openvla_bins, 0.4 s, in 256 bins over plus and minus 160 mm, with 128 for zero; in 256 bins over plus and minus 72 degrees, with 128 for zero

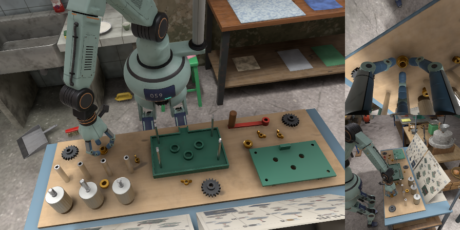R -262 116 940, 8 68 73, 61 55 -57, 34, tips 0 -25 146, 21 12 146, -22 13 146. Base. Camera 795, -8 -67 -74

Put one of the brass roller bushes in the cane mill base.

129 131 131 128 128 128 58 128 130 128 126 127 128 130 127 128 128 128 128
